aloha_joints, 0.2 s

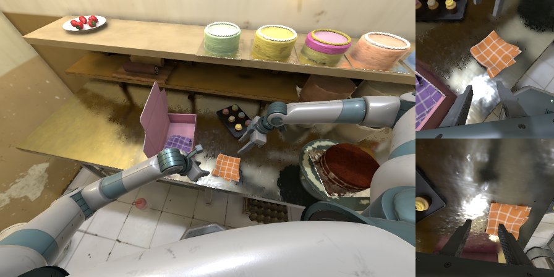R joints 72 62 -102 119 71 -50 -8, 498 -264 113, 13 32 -94, -93 38 0, 60. L joints 35 23 -72 125 -147 83 22, 426 -52 94, 22 -41 -88, -88 -47 0, 54. Torso joints 866. Base. Head -12 54. Camera 126 -17 761, 57 -12 -81, -20 -98 0
[0.616, 0.400, -1.248, 2.174, -2.570, 1.452, 0.380, 0.42, 1.257, 1.086, -1.781, 2.073, 1.237, -0.881, -0.140, 0.47, 0.866, 0.000, 0.000, 0.000, -0.201, 0.948]

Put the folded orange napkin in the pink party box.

[0.629, 0.373, -1.245, 2.139, -2.565, 1.447, 0.372, 0.42, 1.253, 1.091, -1.781, 2.074, 1.235, -0.875, -0.144, 0.47, 0.866, 0.000, 0.000, 0.000, -0.200, 0.948]
